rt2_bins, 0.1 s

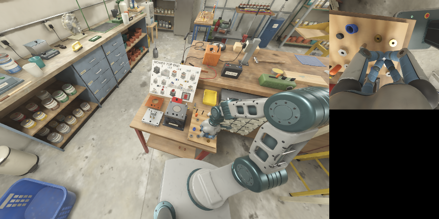R 374 -50 45, 0 0 -100, -66 75 0, 7, tips 0 -13 157, 13 0 157, 0 14 157, -13 0 157. Base. Camera 14 175 748, 60 10 -80, 16 -99 0

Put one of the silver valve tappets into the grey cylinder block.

0 131 138 140 128 128 128 255 128 128 128 128 128 128 128 128 128 128 128 128 128 128 128
